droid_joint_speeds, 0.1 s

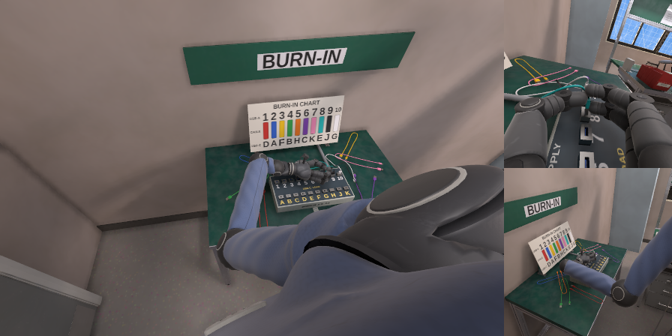R joints 28 -11 56 76 71 19 76, 478 -750 92, -50 -85 -18, -87 47 17, 0, tips 0 -12 158, 15 4 159, -15 11 160. Torso joints 942. Base. Head -35 50. Camera 120 -50 953, 52 -37 -77, -57 -82 0

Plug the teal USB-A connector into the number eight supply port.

[0.00, 0.01, 0.01, -0.02, 0.00, 0.00, 0.02, 1.00, 0.000, 0.000, 0.000, 0.000, 0.000, 0.000, 0.000, 0.000, 0.000, 0.001, 0.000, 0.000, 0.00, 0.00, 0.00]
